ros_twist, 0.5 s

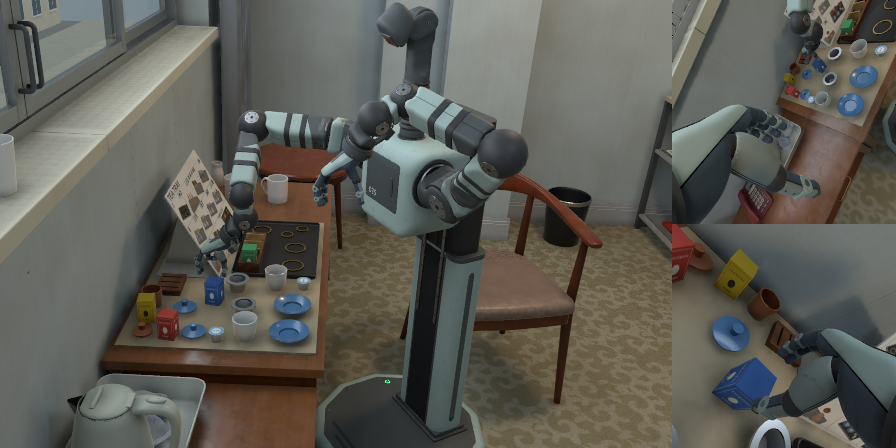R 469 -315 725, 0 -1 -100, 74 -68 0, 57, tips 12 4 105, 20 74 106, 5 74 105, -8 34 55. L 333 158 1108, -12 13 -98, -64 75 17, 70, tips 13 2 105, 17 -81 105, 3 -81 105, -11 -81 102. Base. Camera 1013 1326 1678, -45 -79 -42, -88 48 4

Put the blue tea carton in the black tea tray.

right_twist: {linear: {x: -0.003, y: 0.010, z: -0.063}, angular: {x: 0.00, y: 0.00, z: 0.00}}
right_gripper: {position: 0.057}
right_thumb: {thumb_x: 0.000, thumb_y: 0.000, thumb_z: 0.000}
right_index: {index_x: 0.000, index_y: 0.000, index_z: 0.000}
right_middle: {middle_x: 0.000, middle_y: 0.000, middle_z: 0.000}
right_ring: {ring_x: 0.000, ring_y: 0.000, ring_z: 0.000}
left_twist: {linear: {x: 0.000, y: 0.000, z: 0.000}, angular: {x: 0.00, y: 0.00, z: 0.00}}
left_gripper: {position: 0.071}
left_thumb: {thumb_x: 0.000, thumb_y: 0.000, thumb_z: 0.000}
left_index: {index_x: 0.000, index_y: 0.000, index_z: 0.000}
left_middle: {middle_x: 0.000, middle_y: 0.000, middle_z: 0.000}
left_ring: {ring_x: 0.000, ring_y: 0.000, ring_z: 0.000}
cmd_vel: {linear: {x: 0.000, y: 0.000}, angular: {z: 0.000}}
